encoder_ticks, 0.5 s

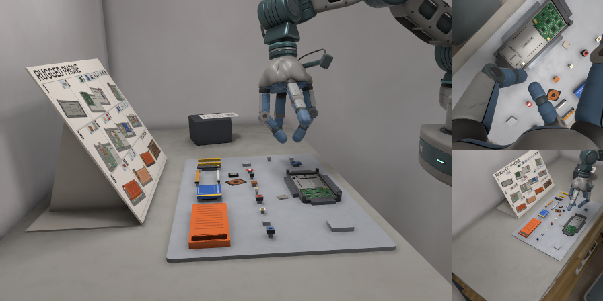R joints 101 -114 46 63 -43 64 42, 469 63 99, -6 29 -96, 98 18 -1, 10, tips 0 -14 158, 124 0 138, 0 15 157, -124 0 138. Torso joints 536. Camera 524 933 286, 9 -97 -24, -100 -8 -4
3201,756,2575,2762,1563,2781,2524,10,0,-14,158,124,0,138,0,15,157,-124,0,138,536

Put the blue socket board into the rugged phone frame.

3020,882,2375,3115,1838,2628,2351,11,0,-14,158,124,0,138,0,15,157,-124,0,138,536
